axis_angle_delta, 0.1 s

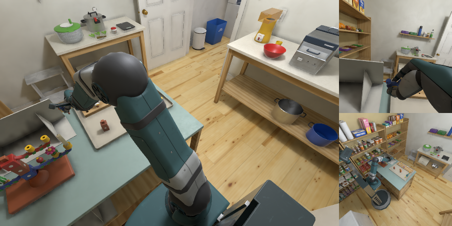R 694 168 242, 36 48 -80, 92 -35 20, 7, tips 16 31 125, 15 62 126, 7 44 63. Base. Head -40 49. Camera 0 123 776, 50 -43 -75, -64 -76 0

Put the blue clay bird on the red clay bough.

position: -3.6 3.8 2.3; rotation: -0.10 0.08 0.99 4.0; gripper: 0.0; thumb: 0.0 0.8 -0.2; index: 0.1 -0.8 -0.2; middle: 0.0 0.0 0.0
base: 0.0 0.0 0.0
